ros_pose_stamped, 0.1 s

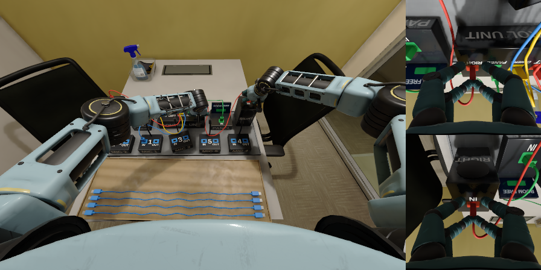R 657 -237 181, 49 0 -87, -1 100 -1, 25, tips 19 -21 131, 19 21 131, -19 7 126, -19 -8 126. L 639 21 110, 52 2 -86, 0 100 2, 26, tips 19 21 131, 19 -21 131, -19 -7 130, -19 6 129. Base. Head 0 57. Camera 121 0 687, 54 0 -84, 0 -100 0
right_pose: {position: {x: 0.6571, y: -0.2371, z: 0.1808}, orientation: {x: -0.004, y: 0.967, z: -0.002, w: 0.254}}
right_gripper: {position: 0.0253}
right_thumb: {thumb_x: 0.0186, thumb_y: -0.0209, thumb_z: 0.1311}
right_index: {index_x: 0.0186, index_y: 0.0207, index_z: 0.1307}
right_middle: {middle_x: -0.0186, middle_y: 0.0066, middle_z: 0.1256}
right_ring: {ring_x: -0.0186, ring_y: -0.0076, ring_z: 0.1261}
left_pose: {position: {x: 0.6390, y: 0.0211, z: 0.1101}, orientation: {x: 0.001, y: 0.963, z: 0.010, w: 0.268}}
left_gripper: {position: 0.0264}
left_thumb: {thumb_x: 0.0186, thumb_y: 0.0214, thumb_z: 0.1312}
left_index: {index_x: 0.0186, index_y: -0.0212, index_z: 0.1310}
left_middle: {middle_x: -0.0186, middle_y: -0.0072, middle_z: 0.1296}
left_ring: {ring_x: -0.0186, ring_y: 0.0056, ring_z: 0.1292}
base: {forward: 0.0000, left: 0.0000, turn_left: 0.000}
head: {pan: -0.002, tilt: 1.000}

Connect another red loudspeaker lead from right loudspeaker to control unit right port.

right_pose: {position: {x: 0.6565, y: -0.2375, z: 0.1629}, orientation: {x: -0.005, y: 0.969, z: -0.002, w: 0.246}}
right_gripper: {position: 0.0257}
right_thumb: {thumb_x: 0.0186, thumb_y: -0.0211, thumb_z: 0.1312}
right_index: {index_x: 0.0186, index_y: 0.0210, index_z: 0.1308}
right_middle: {middle_x: -0.0186, middle_y: -0.0077, middle_z: 0.1185}
right_ring: {ring_x: -0.0186, ring_y: 0.0086, ring_z: 0.1173}
left_pose: {position: {x: 0.6399, y: 0.0211, z: 0.1091}, orientation: {x: 0.001, y: 0.963, z: 0.010, w: 0.268}}
left_gripper: {position: 0.0263}
left_index: {index_x: 0.0186, index_y: -0.0214, index_z: 0.1309}
left_middle: {middle_x: -0.0186, middle_y: 0.0159, middle_z: 0.1154}
left_ring: {ring_x: -0.0186, ring_y: -0.0143, ring_z: 0.1174}
